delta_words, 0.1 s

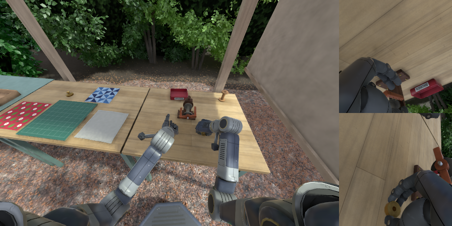R 208 578 396, 29 92 28, -85 11 51, 20, tips 14 28 124, 23 62 125, 6 63 125, -10 43 56, -22 41 51. L -3 480 423, 10 -1 99, -14 -99 1, 37, tips 15 -21 125, 24 -73 125, 7 -73 125, -10 -40 66, -22 -39 60. Base. Camera 637, 0 71 70, 100 0 0

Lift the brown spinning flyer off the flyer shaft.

R right 10 down 6 near 1 tipnear 4 cw 5 tipleft 6 close 15t501521493i499490497m500490496r500500500l500500500 L right 45 down 15 near 9 cw 1 tipleft 5 open 1t500500500i500500500m500500500r501500500l500500500 B500500500
